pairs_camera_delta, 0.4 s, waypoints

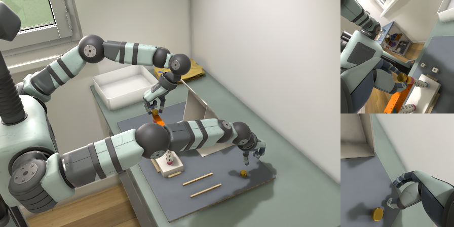R 283 156 1150, 7 81 58, 76 -42 50, 39, tips 12 13 105, 20 65 105, 5 65 105, -8 34 55. L -54 -9 1170, 7 81 58, 99 -12 5, 15, tips 12 -20 104, 12 -58 106, 6 -37 58, -8 -35 51. Base. Camera 1629, -7 -81 -58

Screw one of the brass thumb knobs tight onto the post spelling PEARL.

R: position x=+0 y=+0 z=+0 grip=-1 thumb thumb_x=+0 thumb_y=+0 thumb_z=+0 index index_x=+0 index_y=+0 index_z=+0 middle middle_x=+0 middle_y=+0 middle_z=+0 ring ring_x=+0 ring_y=+0 ring_z=+0 | L: position x=+0 y=-1 z=+1 rotation rx=-2.9 ry=-37.8 rz=-27.2 grip=+5 thumb thumb_x=+1 thumb_y=+3 thumb_z=+0 index index_x=+0 index_y=-5 index_z=+0 middle middle_x=+0 middle_y=+0 middle_z=+4 ring ring_x=+0 ring_y=+1 ring_z=+3 | base forward=+0 left=+0 turn_left=+0.0
